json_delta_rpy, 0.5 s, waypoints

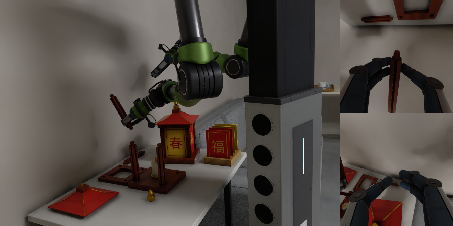R 599 -47 1216, 54 54 -64, 71 -71 0, 13, tips 0 -16 145, 12 14 146, -12 14 146. L 457 215 1039, 84 5 -54, -12 99 -9, 13, tips 0 14 144, 12 -16 146, -12 -16 147. Base. Camera -578 819 1299, 77 -61 -19, -64 -77 -8

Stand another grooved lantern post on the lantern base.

{"right": {"position": {"x": 0.0, "y": -0.2, "z": 0.0}, "thumb": {"thumb_x": 0.0, "thumb_y": 0.1, "thumb_z": -0.3}, "index": {"index_x": 0.0, "index_y": 0.4, "index_z": 0.1}, "middle": {"middle_x": 0.0, "middle_y": 0.4, "middle_z": 0.1}}, "left": {"position": {"x": -34.3, "y": 1.9, "z": 14.6}, "rotation": {"roll": 46.8, "pitch": 22.3, "yaw": -20.0}, "grip": 0.00, "thumb": {"thumb_x": 0.0, "thumb_y": -22.2, "thumb_z": -11.1}, "index": {"index_x": 0.0, "index_y": 20.7, "index_z": -9.7}, "middle": {"middle_x": 0.0, "middle_y": 21.7, "middle_z": -9.9}}, "base": {"forward": -0.1, "left": -0.1, "turn_left": 0.0}}
